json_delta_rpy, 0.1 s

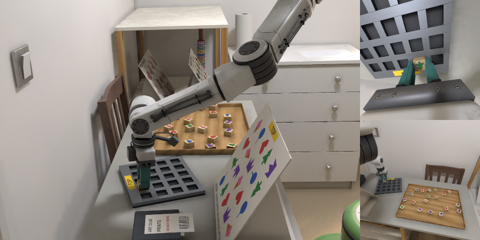R 818 256 41, 7 -5 -100, -35 93 -7, 29. Base. Camera 611 1366 660, 8 -93 -36, -100 -7 -3

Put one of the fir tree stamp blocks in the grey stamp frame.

{"arm": {"position": {"x": 0.9, "y": -0.4, "z": -2.3}, "rotation": {"roll": 0.6, "pitch": 2.1, "yaw": 0.0}, "grip": 0.00}}
